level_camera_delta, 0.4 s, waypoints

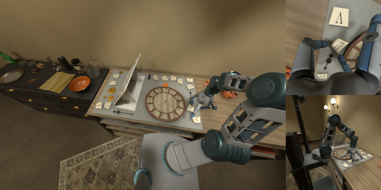R 423 656 362, 0 100 0, -80 0 60, 50, tips 0 -36 157, 123 0 139, 0 33 156, -123 0 139. Base. Head 10 55. Camera 1557, 0 82 57, 100 0 0

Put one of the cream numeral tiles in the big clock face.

R486513501500518500506t500499500i501500498m500505501r499500498 B500500500
